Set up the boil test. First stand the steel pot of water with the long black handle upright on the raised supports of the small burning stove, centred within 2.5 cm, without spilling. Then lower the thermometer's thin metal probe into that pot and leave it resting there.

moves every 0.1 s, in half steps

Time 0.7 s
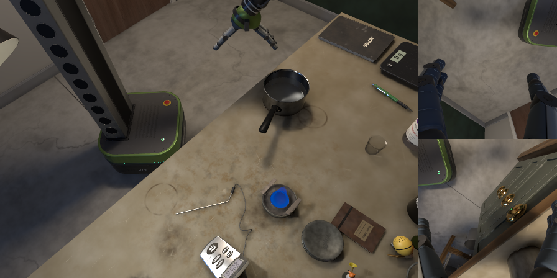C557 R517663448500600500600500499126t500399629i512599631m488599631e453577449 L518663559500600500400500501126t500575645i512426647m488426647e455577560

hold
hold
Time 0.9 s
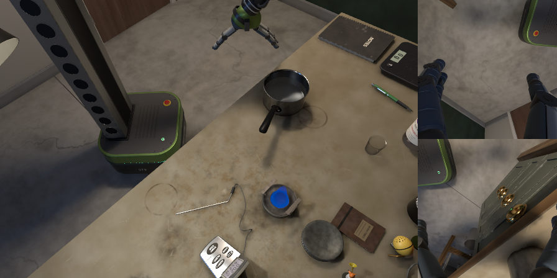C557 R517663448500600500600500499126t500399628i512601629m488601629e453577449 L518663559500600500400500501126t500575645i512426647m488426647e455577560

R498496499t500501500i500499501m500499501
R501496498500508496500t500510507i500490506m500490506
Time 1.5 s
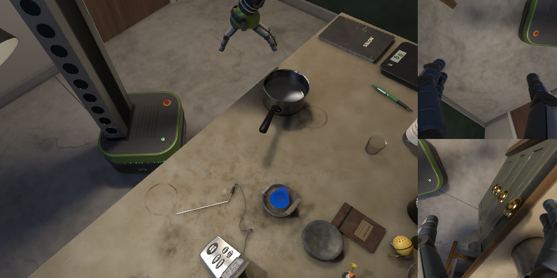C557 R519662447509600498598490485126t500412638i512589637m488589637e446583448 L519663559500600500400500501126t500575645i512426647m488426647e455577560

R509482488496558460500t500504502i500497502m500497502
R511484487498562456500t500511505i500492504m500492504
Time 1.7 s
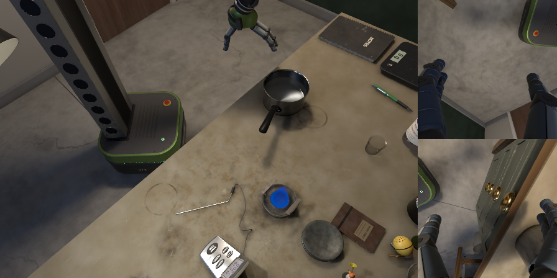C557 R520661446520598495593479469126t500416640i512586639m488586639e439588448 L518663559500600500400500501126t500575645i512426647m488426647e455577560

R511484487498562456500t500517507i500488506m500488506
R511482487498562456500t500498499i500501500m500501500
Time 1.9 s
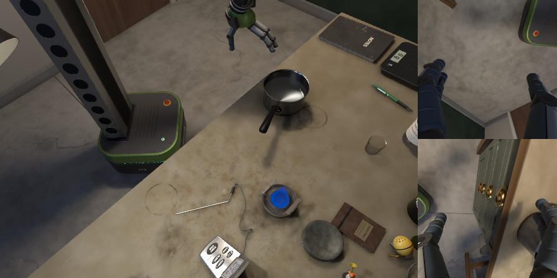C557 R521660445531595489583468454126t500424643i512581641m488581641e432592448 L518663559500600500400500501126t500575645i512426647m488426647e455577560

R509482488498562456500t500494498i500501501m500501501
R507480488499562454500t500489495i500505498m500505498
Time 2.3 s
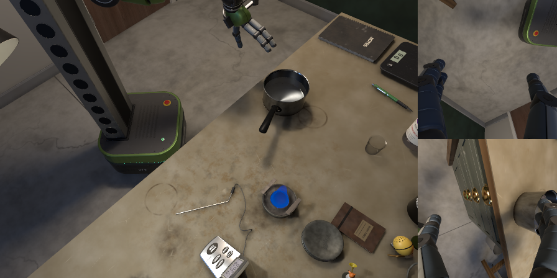C557 R524657443547584474550450430126t500416640i512583641m488583641e419598449 L518663559500600500400500501126t500575645i512426647m488426647e455577560

R505476487501562453500
R504476484503560454500
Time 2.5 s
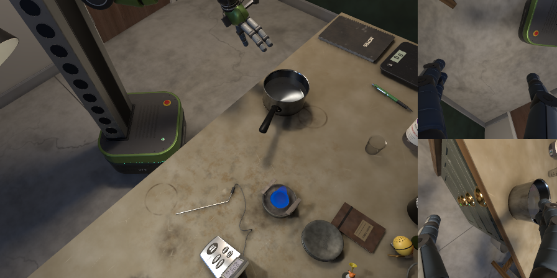C557 R525654441553576463524444421126t500415639i512584641m488584641e414600449 L518663559500600500400500501126t500575645i512426647m488426647e455577560

R504476484504560452500
R505474483506560451500
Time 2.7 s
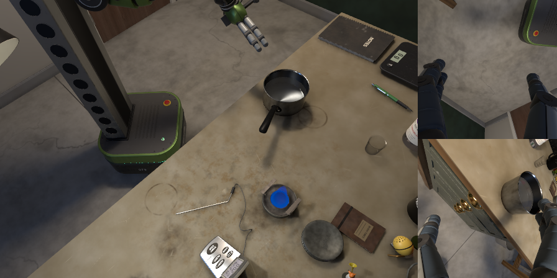C557 R525652439556569454503443418126t500415639i512584641m488584641e409601450 L518663559500600500400500501126t500575645i512426647m488426647e455576560

R503474482506558451500
R502472479507558449500
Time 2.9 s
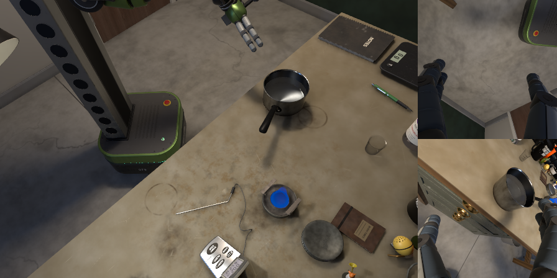C557 R526650437556562446481446418126t500415639i512584641m488584641e405602451 L518663559500600500400500501126t500575645i512426647m488426647e455576560

R500472478509556450500
R501468477512556447500
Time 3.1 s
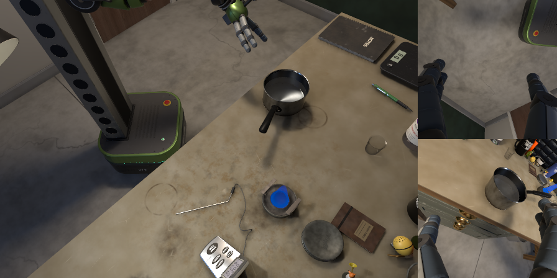C557 R526647435555556438460453422126t500415639i512584641m488584641e402603451 L518663559500600500400500501126t500575645i512426647m488426647e455576560

R501468475512554447500
R501468470515552446500
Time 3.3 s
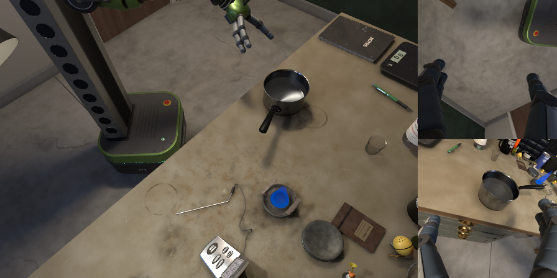C557 R526645433552550431441463428126t500415639i512584641m488584641e400603451 L518663559500600500400500501126t500575645i512426647m488426647e455576560

R502468468517550446500
R500468468517546446500
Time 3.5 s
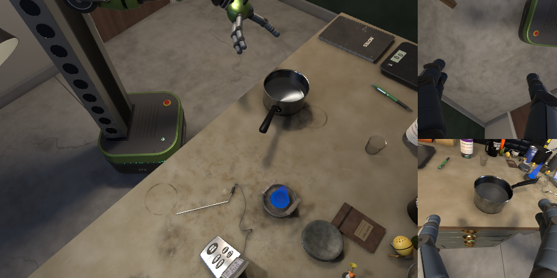C557 R526642430549546426427476436126t500415639i512584641m488584641e400603451 L518663559500600500400500501126t500575645i512426647m488426647e455576560

R499470470517542451500
R499476476513532460500
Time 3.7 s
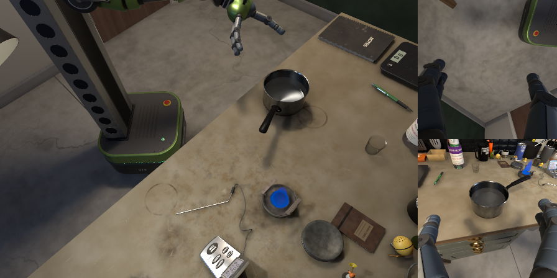C557 R526640427547543422417490445126t500415639i512584641m488584641e400603452 L518663559500600500400500501126t500575645i512426647m488426647e455576560

R500482483509522471500
R499488491
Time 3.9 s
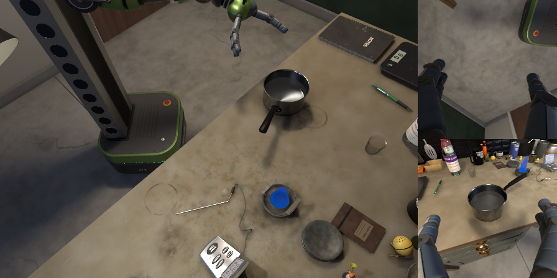C557 R527638426545541421414498450126t500415639i512584641m488584641e400603452 L518663559500600500400500501126t500575645i512426647m488426647e455576560

hold
R496496499501502498500
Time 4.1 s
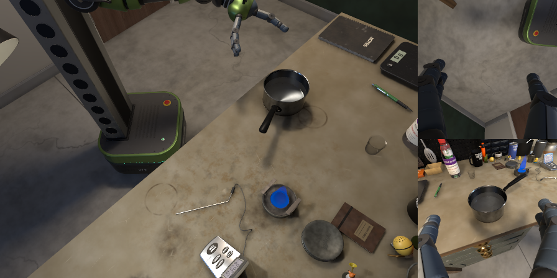C557 R527638426545541420413500451126t500415639i512584641m488584641e401603452 L518663559500600500400500501126t500575645i512426647m488426647e455576560

hold
hold
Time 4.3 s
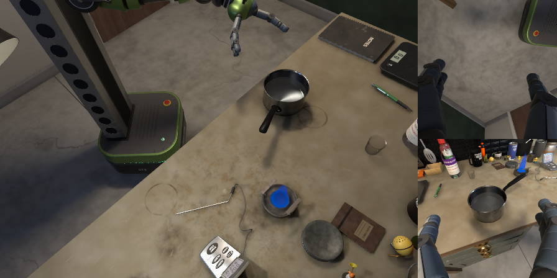C557 R526638426545541420413500451126t500415639i512584641m488584641e401603452 L518663559500600500400500501126t500575645i512426647m488426647e455576560

hold
hold
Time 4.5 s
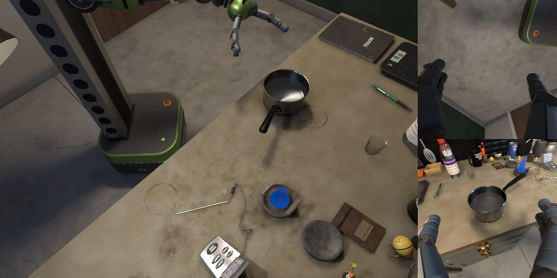C557 R526638425545541420413500451126t500415639i512584641m488584641e400603452 L518663559500600500400500501126t500575645i512426647m488426647e455576560

hold
hold
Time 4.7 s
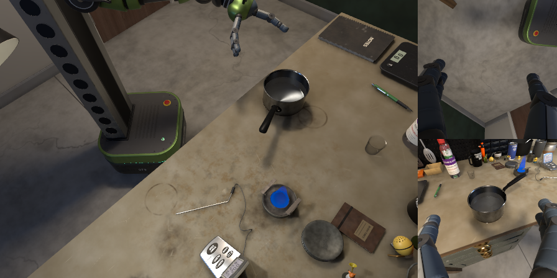C557 R526638425545541420413500451126t500415639i512584641m488584641e400603452 L518663559500600500400500501126t500575645i512426647m488426647e455576560

hold
R496496499
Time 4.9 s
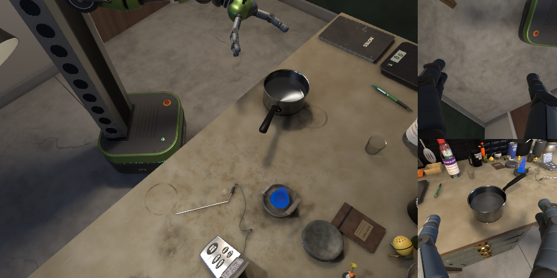C557 R526638425545541420413500451126t500415639i512584641m488584641e400603452 L518663559500600500400500501126t500575645i512426647m488426647e455576560

L498502499e504500500
L498508499e504504500
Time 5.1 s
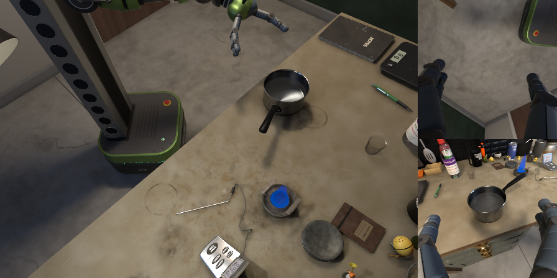C557 R526637425545541420413500451126t500415639i512584641m488584641e400603452 L518663559500600500400500501126t500575645i512426647m488426647e455577560

Re502518501 L496514499e504512500
R497496501e502522501 L496520500e504518500
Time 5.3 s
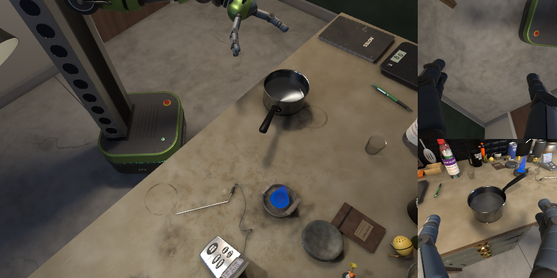C557 R526637425545541420413500451126t500415639i512584641m488584641e400604452 L518665559500600500400500501126t500575645i512426647m488426647e455578560

Re502528501 L496526500e504524500
Re502536501 L497532501e504530500
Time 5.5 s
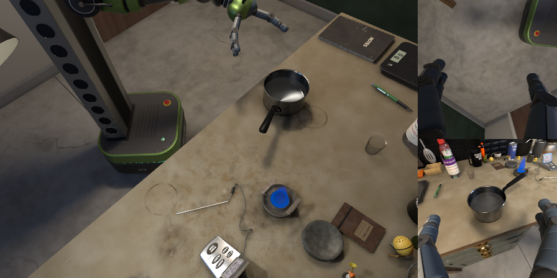C557 R526637425545541420413500451126t500415639i512584641m488584641e400607452 L518668559500600500400500501126t500575645i512426647m488426647e455580560

Re502542501 L497538501e504536500
Re502546501 L498542499e504542500
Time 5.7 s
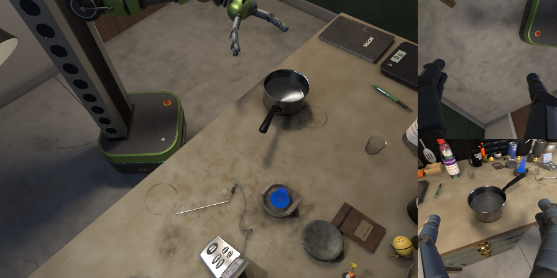C557 R526637425545541420413500451126t500415639i512584641m488584641e400610452 L518671559500600500400500501126t500575645i512426647m488426647e455583560

Re504548501 L498546499e504544500
Re504552500 L498550499e504546500
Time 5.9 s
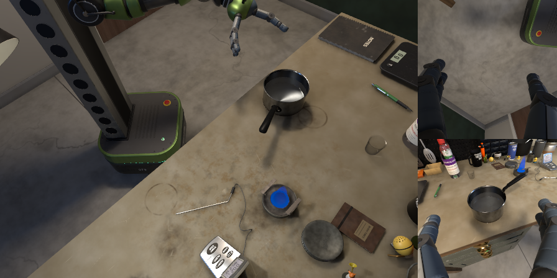C557 R526637425545541420413500451126t500415639i512584641m488584641e399614452 L518675559500600500400500501126t500575645i512426647m488426647e455587560

Re506554500 L497552501e504550500
Re508554501 L496554500e504552500
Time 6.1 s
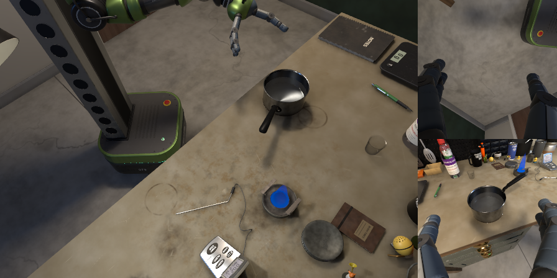C557 R526637425545541420413500451126t500415639i512584641m488584641e400618452 L519680559500600500400500501126t500575645i512426647m488426647e455592560

Re508554501 L496554500e504550500
Re510552502 L496554499e506548500
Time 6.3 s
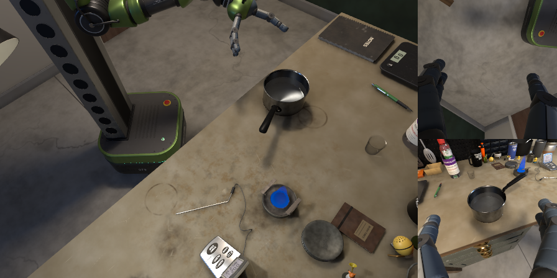C557 R526637425545541420413500451126t500415639i512584641m488584641e400623452 L518685559500600500400500501126t500575645i512426647m488426647e455596560

Re513552501 L498554499e506548500
Re514552501 L498552499e504550500
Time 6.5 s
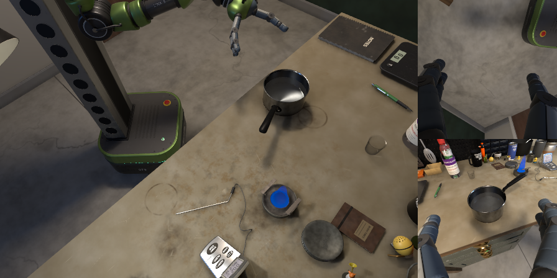C557 R526637425545541420413500451126t500415639i512584641m488584641e400628452 L518689559500600500400500501126t500575645i512426647m488426647e455601560

Re514552501 L497550501e502552501
Re514550501 L497546501e502550501
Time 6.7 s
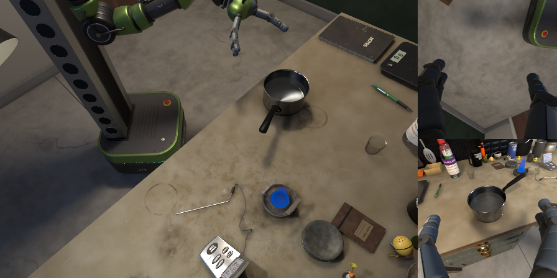C557 R526637425545541420413500451126t500415639i512584641m488584641e401632452 L518694559500600500400500501126t500575645i512426647m488426647e455605560

R498498499e514544501 L496542500e502544501
Re514538501 L496538499e504538500
